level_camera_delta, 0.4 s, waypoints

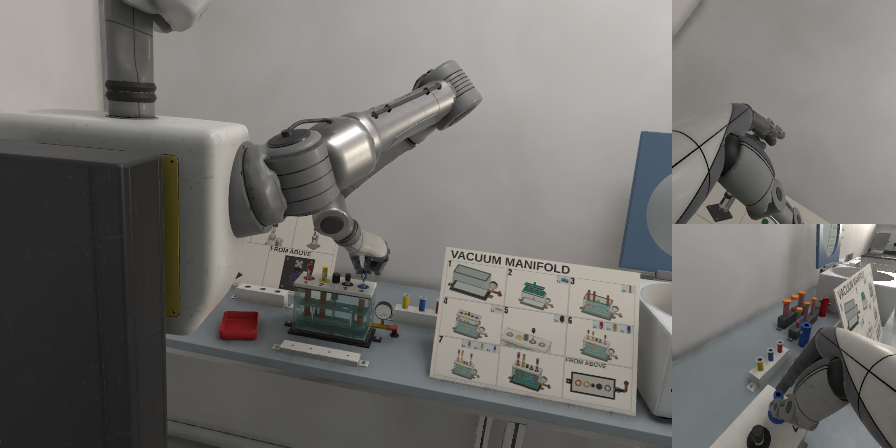R 103 430 1160, -5 86 51, 100 0 9, 1, tips 16 37 134, 17 61 136, 7 48 72, -11 45 63. L -314 194 1266, 89 16 43, 35 38 -86, 104, tips 9 10 133, 25 -112 135, 7 -113 135, -11 -113 131. Base. Camera 1416, 2 27 96, 100 -7 0

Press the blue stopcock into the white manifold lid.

R499508499500500500499t499507498i501493498m500500500r500500500 L500500500500500500500 B500500500
